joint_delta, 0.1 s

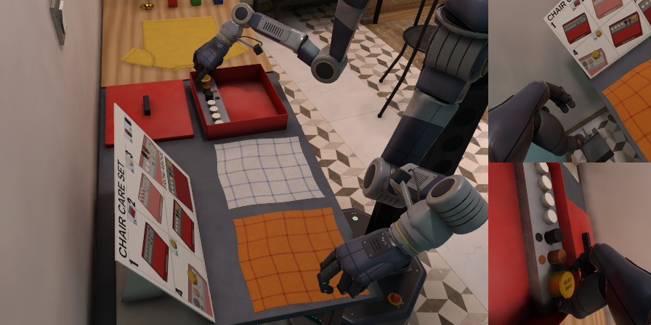R joints 39 15 0 88 37 -75 -92, 490 -392 834, 32 -28 -90, 71 71 3, 25, tips 15 17 124, 15 70 125, 6 45 63, -10 43 55, -22 42 51. L joints 35 23 34 108 28 -108 -56, 355 473 952, 11 0 -99, -99 0 -11, 46, tips 15 -16 125, 24 -77 126, 7 -77 125, -10 -40 66, -21 -39 60. Torso joints 615. Base. Camera 631 851 1633, -16 -71 -69, -98 20 3

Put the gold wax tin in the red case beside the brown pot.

R500496500492502509493485t501519496i503481495m500499501r500500500l501499501 L500500500500500500500501t500500500r500500500l500500500 B500500500
